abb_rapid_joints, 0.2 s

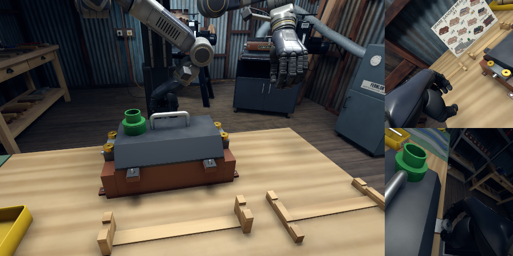R joints -18 97 -129 79 -63 89 15, 333 -3 105, 1 0 -100, -32 -95 -1, 25, tips 15 26 125, 24 66 126, 6 66 126, -10 40 66, -21 39 59. L joints 89 101 -98 119 78 -44 30, 427 315 235, 1 0 -100, -99 14 -1, 34, tips 15 -23 124, 21 -71 125, 4 -71 125, -12 -72 121, -28 -74 110. Torso joints 676. Base. Camera 936 -27 397, -86 16 -48, 19 98 0
T_ROB_R: MoveAbsJ [-18.2,96.8,-128.9,78.9,-63.1,89.3,14.7], vmax, fine, tool0;
T_ROB_R: g_MoveTo 24.6;
T_ROB_R: Set_thumb [14.8,26.2,124.6];
T_ROB_R: Set_index [24.0,65.5,126.4];
T_ROB_R: Set_middle [6.4,66.2,126.0];
T_ROB_R: Set_ring [-9.7,39.8,65.8];
T_ROB_R: Set_little [-21.0,38.7,59.1];
T_ROB_L: MoveAbsJ [88.8,101.0,-97.6,119.1,78.1,-43.8,29.8], vmax, fine, tool0;
T_ROB_L: g_MoveTo 33.5;
T_ROB_L: Set_thumb [15.2,-22.6,123.9];
T_ROB_L: Set_index [20.8,-71.0,125.0];
T_ROB_L: Set_middle [4.5,-71.2,124.9];
T_ROB_L: Set_ring [-12.4,-71.6,121.4];
T_ROB_L: Set_little [-27.6,-74.1,109.7];
Set_torso [676.2];
Set_base [0.0,0.0,0.0];

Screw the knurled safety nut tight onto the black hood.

T_ROB_R: MoveAbsJ [-18.2,96.8,-128.8,78.8,-63.0,89.3,14.9], vmax, fine, tool0;
T_ROB_R: g_MoveTo 8.5;
T_ROB_R: Set_thumb [15.8,36.2,122.6];
T_ROB_R: Set_index [23.0,57.5,124.3];
T_ROB_R: Set_middle [6.4,60.2,124.0];
T_ROB_R: Set_ring [-9.8,40.8,63.8];
T_ROB_R: Set_little [-21.5,38.8,58.3];
T_ROB_L: MoveAbsJ [88.9,101.0,-97.7,119.1,78.1,-43.8,29.7], vmax, fine, tool0;
T_ROB_L: g_MoveTo 33.2;
T_ROB_L: Set_thumb [15.2,-22.0,123.9];
T_ROB_L: Set_middle [4.5,-70.7,125.1];
T_ROB_L: Set_ring [-12.4,-71.5,121.3];
T_ROB_L: Set_little [-27.6,-74.2,109.7];
